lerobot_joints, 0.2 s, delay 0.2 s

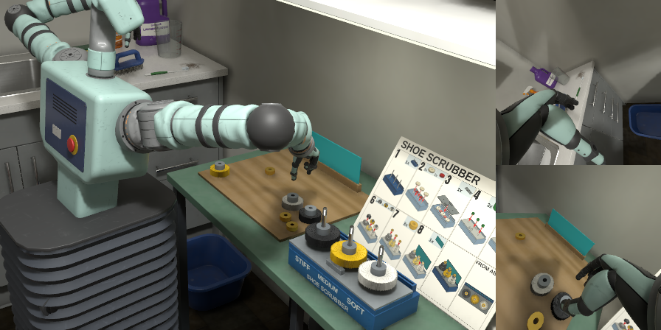R joints 96 104 -102 129 76 -39 73, 446 -307 146, -2 22 -97, 100 4 -1, 27, tips 13 12 104, 12 67 105, 6 37 62. L joints 111 121 -77 126 119 -110 103, 380 450 343, 0 0 -100, -76 -65 0, 81, tips 13 10 103, 18 -89 104, 3 -90 105. Torso joints 219. Base. Camera -543 -1285 862, 57 69 -45, 78 -63 2
{"right_j1.pos": 95.8, "right_j2.pos": 103.6, "right_j3.pos": -102.4, "right_j4.pos": 129.4, "right_j5.pos": 76.2, "right_j6.pos": -39.0, "right_j7.pos": 72.9, "right_grip.pos": 34, "right_thumb_x.pos": 13.0, "right_thumb_y.pos": 12.0, "right_thumb_z.pos": 104.4, "right_index_x.pos": 12.2, "right_index_y.pos": 66.9, "right_index_z.pos": 105.4, "right_middle_x.pos": 5.6, "right_middle_y.pos": 37.1, "right_middle_z.pos": 62.0, "left_j1.pos": 110.7, "left_j2.pos": 120.5, "left_j3.pos": -76.8, "left_j4.pos": 125.7, "left_j5.pos": 119.0, "left_j6.pos": -109.9, "left_j7.pos": 103.2, "left_grip.pos": 100, "left_thumb_x.pos": 12.7, "left_thumb_y.pos": 10.3, "left_thumb_z.pos": 103.3, "left_index_x.pos": 17.8, "left_index_y.pos": -89.0, "left_index_z.pos": 104.3, "left_middle_x.pos": 3.4, "left_middle_y.pos": -89.5, "left_middle_z.pos": 105.2, "t1.pos": 219.4, "forward.pos": 0.0, "left.pos": 0.0, "turn_left.pos": 0.0}

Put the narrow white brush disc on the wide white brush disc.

{"right_j1.pos": 87.9, "right_j2.pos": 88.3, "right_j3.pos": -100.1, "right_j4.pos": 125.4, "right_j5.pos": 55.6, "right_j6.pos": -41.6, "right_j7.pos": 95.5, "right_grip.pos": 34, "right_thumb_x.pos": 12.7, "right_thumb_y.pos": 11.3, "right_thumb_z.pos": 104.4, "right_index_x.pos": 12.3, "right_index_y.pos": 66.6, "right_index_z.pos": 105.4, "right_middle_x.pos": 5.6, "right_middle_y.pos": 37.1, "right_middle_z.pos": 61.5, "left_j1.pos": 110.8, "left_j2.pos": 120.8, "left_j3.pos": -76.7, "left_j4.pos": 125.9, "left_j5.pos": 119.2, "left_j6.pos": -110.1, "left_j7.pos": 103.3, "left_grip.pos": 100, "left_thumb_x.pos": 12.7, "left_thumb_y.pos": 10.3, "left_thumb_z.pos": 103.3, "left_index_x.pos": 17.8, "left_index_y.pos": -89.0, "left_index_z.pos": 104.3, "left_middle_x.pos": 3.4, "left_middle_y.pos": -89.5, "left_middle_z.pos": 105.2, "t1.pos": 219.4, "forward.pos": 0.0, "left.pos": 0.0, "turn_left.pos": 0.0}
